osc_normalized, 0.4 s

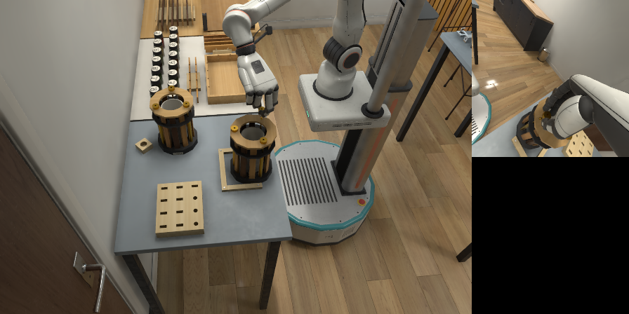R 412 258 1091, 0 1 -100, -43 90 0, 14, tips 21 47 176, 34 83 178, 9 82 178, -14 61 80, -31 59 72. Base. Camera 591 1177 1950, -6 -63 -77, -100 9 0

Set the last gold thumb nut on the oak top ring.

[0.000, -0.004, -0.068, 0.000, 0.000, 0.000, 1.00, 0.000, 0.000, 0.000, 0.000, 0.000, 0.000, 0.000, 0.000, 0.000, 0.000, 0.000, 0.000, 0.000, 0.000, 0.000, 0.000, 0.000, 0.000]
